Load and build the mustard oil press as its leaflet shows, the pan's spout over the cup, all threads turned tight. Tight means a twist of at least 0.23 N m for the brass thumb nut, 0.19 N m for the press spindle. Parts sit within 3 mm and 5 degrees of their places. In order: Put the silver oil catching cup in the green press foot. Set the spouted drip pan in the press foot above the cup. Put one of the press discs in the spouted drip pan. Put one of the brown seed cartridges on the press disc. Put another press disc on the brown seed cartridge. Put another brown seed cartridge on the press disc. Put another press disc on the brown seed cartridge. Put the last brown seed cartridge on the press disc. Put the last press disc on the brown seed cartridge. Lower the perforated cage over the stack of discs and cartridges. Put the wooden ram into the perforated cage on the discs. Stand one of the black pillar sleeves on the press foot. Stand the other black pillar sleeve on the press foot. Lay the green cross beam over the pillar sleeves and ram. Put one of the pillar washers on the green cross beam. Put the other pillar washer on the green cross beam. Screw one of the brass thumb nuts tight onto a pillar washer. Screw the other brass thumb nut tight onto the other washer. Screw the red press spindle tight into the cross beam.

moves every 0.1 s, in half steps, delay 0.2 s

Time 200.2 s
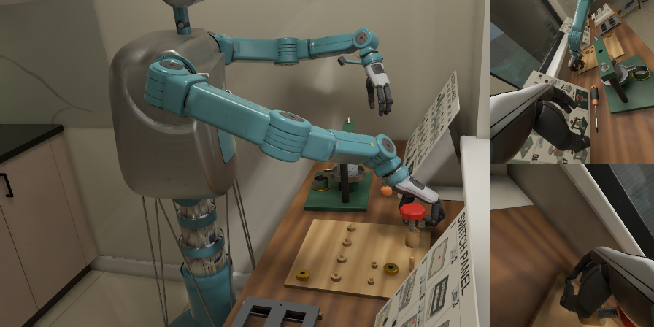C523 R591663508496599489592500460006t518532607i519560608m507544569e511586489 L592619615500600500478500597058t515490625i524417625m507417626e529577674

hold
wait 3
R496480502
R490458508e501472479
R474436519
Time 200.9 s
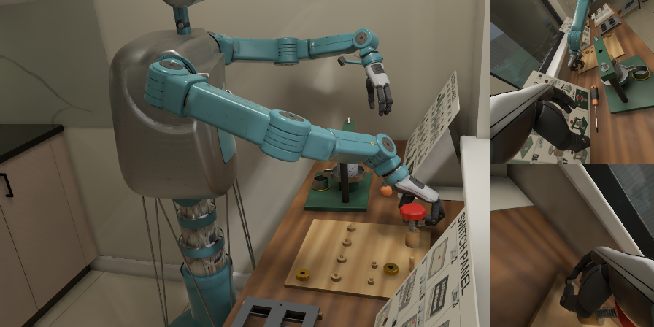C523 R591663508495599489592500460006t518532607i519560608m507544569e511586489 L592619615500600500478500597058t515490625i524417625m507417626e529577674

R457428532
R446424542
R438426549
R434430551
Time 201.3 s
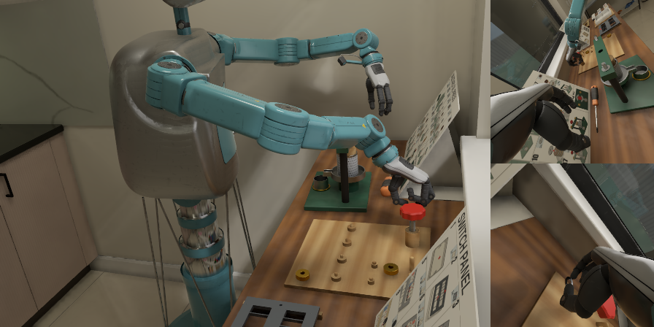C523 R583648514496599489592499460006t518532607i519560608m507544569e510578481 L592618615500600500478500597058t515490625i524417625m507417626e529577674

R433432553e501468491
R434434556e505468499
R434434558e510470506
R438434563
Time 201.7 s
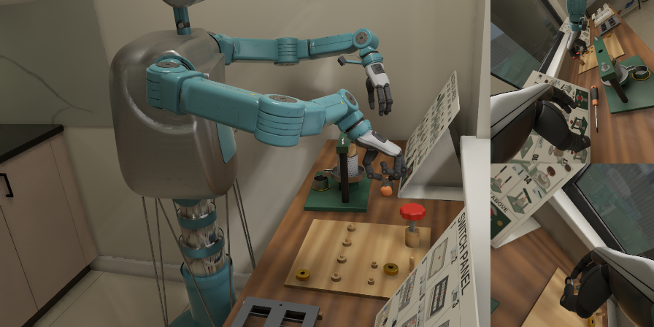C523 R569633525496599489592499460006t518532607i519560608m507544569e509572479 L592618615500600500478500597058t515490625i524417625m507417626e529577674

R445432567
R454434572
R462438578e535462554
R472452577e535446561
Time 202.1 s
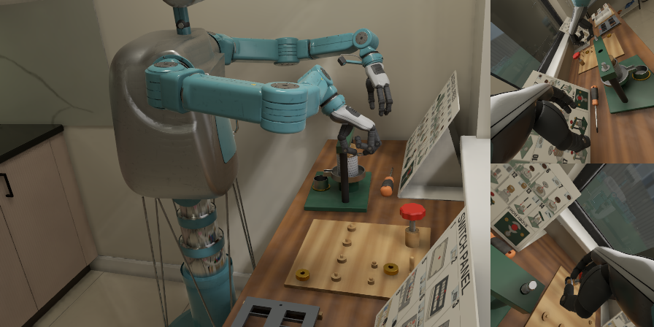C523 R558620538496599489592499460006t518532607i519560608m507544569e513568484 L592619615500600500478500597058t515490625i524417625m507417626e529577674

R480468567e529444560
R487496544e518470544
R495516523
R498518508
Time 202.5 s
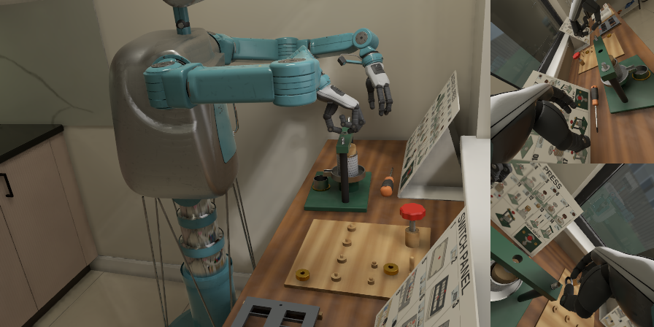C523 R553613551496599488592499460006t518532607i519560608m507544569e519558495 L592618615500600500478500597058t515490625i524417625m507417626e529577674

hold
hold
hold
hold
hold
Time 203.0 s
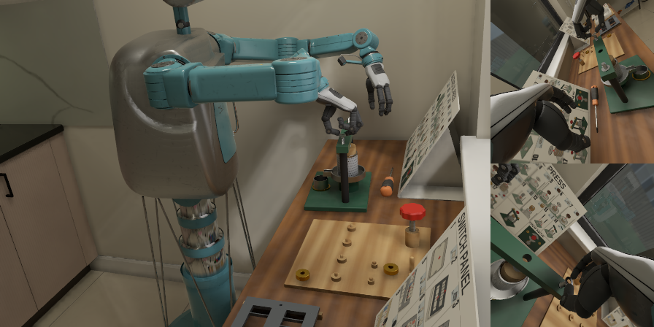C523 R553615552496599489592500460006t518532607i519560608m507544569e520559496 L592619615500600500478500597058t515490625i524417625m507417626e529577674

hold
R500504500
R501508498
R501512498
R500512500
hold
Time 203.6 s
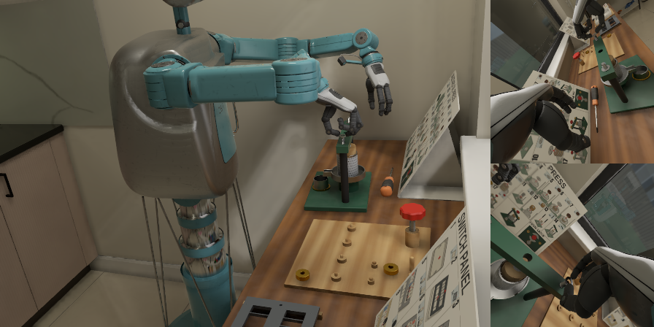C523 R553616552496599489592500460006t518532607i519560608m507544569e520560496 L592619615500600500478500597058t515490625i524417625m507417626e529577674

hold
hold
hold
R500506500
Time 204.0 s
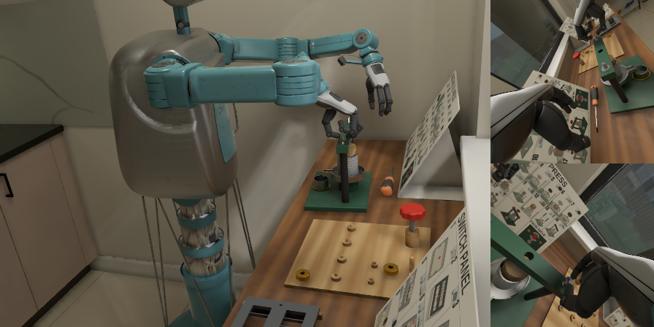C523 R553618552496599489592500460006t518532607i519560608m507544569e520561496 L592619615500600500478500597058t515490625i524417625m507417626e529577674

R500512500
R500516500
R500516500
hold
hold
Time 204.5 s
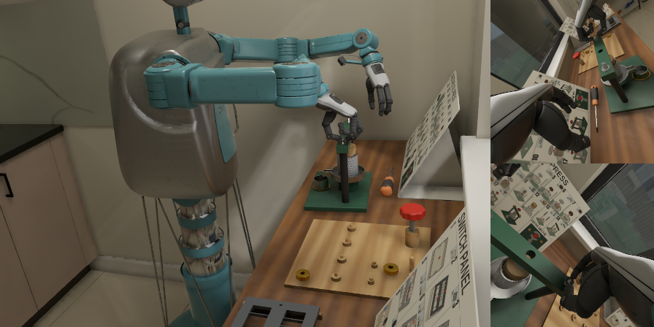C523 R553620552495599489592500460006t518532607i519560608m507544569e520562496 L592619615500600500478500597058t515490625i524417625m507417626e529577674

hold
Rt500501499i500498499
Rt501500500i500499500
Rt500499500i500501500
Rt500498500i500502500
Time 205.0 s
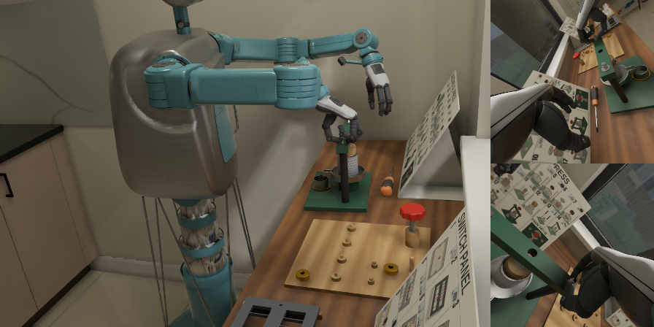C523 R553621552496599489592500460006t518532607i518560608m507544569e520563496 L592619615500600500478500597058t515490625i524417625m507417626e529577674

Rt500497500i500503500
R500498500t499497500i499505500m500500502
R500488500m500499504
R500474500
